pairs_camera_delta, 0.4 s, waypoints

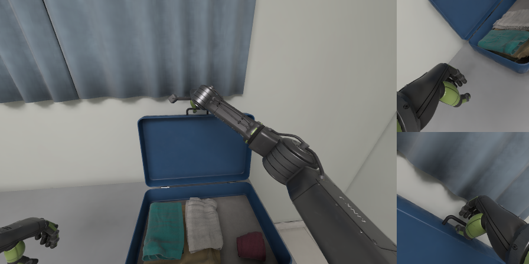R -20 -118 686, -8 44 90, -7 -90 43, 26, tips 15 26 124, 21 67 125, 4 68 125, -13 68 122, -28 70 109. L -422 325 391, 0 90 44, -20 43 -88, 26, tips 15 -26 125, 21 -67 126, 4 -67 126, -13 -67 121, -28 -69 109. Base. Head -8 26. Camera 1455, 0 -90 -44

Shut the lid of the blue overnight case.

R: position x=-1 y=+4 z=+8 rotation rx=-0.4 ry=+0.0 rz=+0.1 grip=+1 thumb thumb_x=+0 thumb_y=+0 thumb_z=+0 index index_x=+0 index_y=+1 index_z=+0 middle middle_x=+0 middle_y=+1 middle_z=+1 ring ring_x=+0 ring_y=+1 ring_z=+0 little little_x=+0 little_y=+0 little_z=+0 | L: position x=+0 y=+0 z=+0 grip=+1 thumb thumb_x=+0 thumb_y=+0 thumb_z=+0 index index_x=+0 index_y=+1 index_z=+0 middle middle_x=+0 middle_y=+0 middle_z=+0 ring ring_x=+0 ring_y=+0 ring_z=+0 little little_x=+0 little_y=+0 little_z=+0 | base forward=+0 left=+0 turn_left=+0.0
